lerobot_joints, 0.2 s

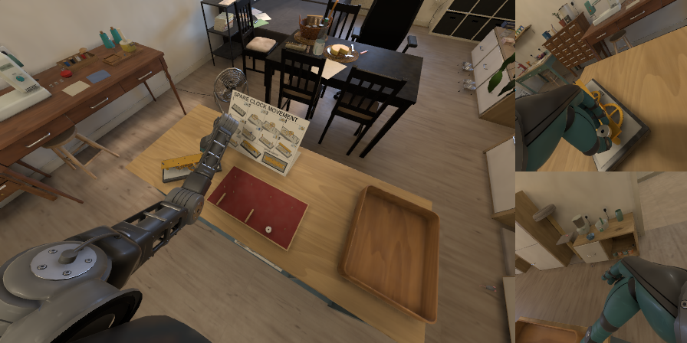R joints -56 10 68 144 54 -58 86, 254 -553 293, 78 25 -57, 9 -95 -29, 96, tips 15 -12 123, 21 106 124, 4 106 125, -13 107 122. L joints 32 15 12 64 -31 -109 101, 516 541 96, 0 0 -100, 61 -79 0, 21, tips 15 -28 124, 25 -63 126, 6 -66 126, -10 -40 66. Torso joints 417. Base. Head 36 59. Camera 215 40 786, 42 31 -85, 59 -81 0
{"right_j1.pos": -55.8, "right_j2.pos": 10.5, "right_j3.pos": 68.3, "right_j4.pos": 143.8, "right_j5.pos": 54.4, "right_j6.pos": -58.0, "right_j7.pos": 86.4, "right_grip.pos": 100, "right_thumb_x.pos": 14.9, "right_thumb_y.pos": -12.0, "right_thumb_z.pos": 123.1, "right_index_x.pos": 21.1, "right_index_y.pos": 105.6, "right_index_z.pos": 124.2, "right_middle_x.pos": 3.9, "right_middle_y.pos": 106.3, "right_middle_z.pos": 125.3, "right_ring_x.pos": -12.6, "right_ring_y.pos": 106.7, "right_ring_z.pos": 121.6, "left_j1.pos": 32.4, "left_j2.pos": 15.4, "left_j3.pos": 11.8, "left_j4.pos": 64.2, "left_j5.pos": -30.6, "left_j6.pos": -109.2, "left_j7.pos": 100.7, "left_grip.pos": 22, "left_thumb_x.pos": 15.1, "left_thumb_y.pos": -28.4, "left_thumb_z.pos": 124.5, "left_index_x.pos": 24.5, "left_index_y.pos": -62.9, "left_index_z.pos": 126.2, "left_middle_x.pos": 6.5, "left_middle_y.pos": -65.8, "left_middle_z.pos": 125.7, "left_ring_x.pos": -9.8, "left_ring_y.pos": -40.1, "left_ring_z.pos": 66.0, "t1.pos": 417.4, "forward.pos": 0.0, "left.pos": 0.0, "turn_left.pos": 0.0, "pan.pos": 36.0, "tilt.pos": 58.7}

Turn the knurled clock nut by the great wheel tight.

{"right_j1.pos": -55.9, "right_j2.pos": 10.5, "right_j3.pos": 68.4, "right_j4.pos": 143.8, "right_j5.pos": 54.4, "right_j6.pos": -58.0, "right_j7.pos": 86.4, "right_grip.pos": 100, "right_thumb_x.pos": 14.9, "right_thumb_y.pos": -12.0, "right_thumb_z.pos": 123.1, "right_index_x.pos": 21.1, "right_index_y.pos": 105.6, "right_index_z.pos": 124.3, "right_middle_x.pos": 3.9, "right_middle_y.pos": 106.3, "right_middle_z.pos": 125.3, "right_ring_x.pos": -12.6, "right_ring_y.pos": 106.7, "right_ring_z.pos": 121.6, "left_j1.pos": 27.3, "left_j2.pos": 16.6, "left_j3.pos": 10.0, "left_j4.pos": 71.5, "left_j5.pos": -28.0, "left_j6.pos": -105.5, "left_j7.pos": 91.7, "left_grip.pos": 5, "left_thumb_x.pos": 15.6, "left_thumb_y.pos": -36.2, "left_thumb_z.pos": 122.5, "left_index_x.pos": 23.0, "left_index_y.pos": -58.9, "left_index_z.pos": 124.7, "left_middle_x.pos": 6.5, "left_middle_y.pos": -59.6, "left_middle_z.pos": 124.2, "left_ring_x.pos": -9.8, "left_ring_y.pos": -40.2, "left_ring_z.pos": 64.0, "t1.pos": 417.3, "forward.pos": 0.0, "left.pos": 0.0, "turn_left.pos": 0.0, "pan.pos": 36.0, "tilt.pos": 58.7}
